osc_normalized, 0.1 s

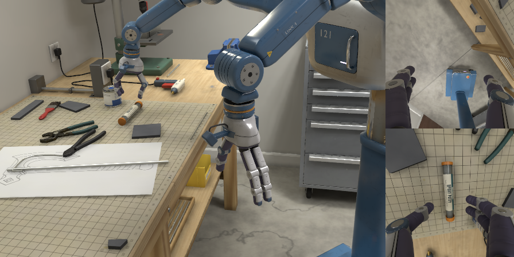R 543 -666 99, 11 -10 -99, 70 -70 15, 61, tips 0 -39 146, 12 38 146, -12 38 146. L 660 225 194, 0 0 -100, 0 -100 0, 126, tips 0 75 145, 12 -74 147, -12 -74 147. Camera 1120 888 680, -43 -80 -41, -87 50 -6

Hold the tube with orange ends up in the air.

[0.002, -0.011, -0.087, 0.000, 0.000, 0.000, 0.18, 0.000, 0.010, 0.000, 0.000, -0.009, 0.000, 0.000, -0.009, 0.000, 0.000, 0.000, 0.000, 0.000, 0.000, 0.000, -1.00, 0.000, 0.000, 0.000, 0.000, 0.000, 0.000, 0.000, 0.000, 0.000]
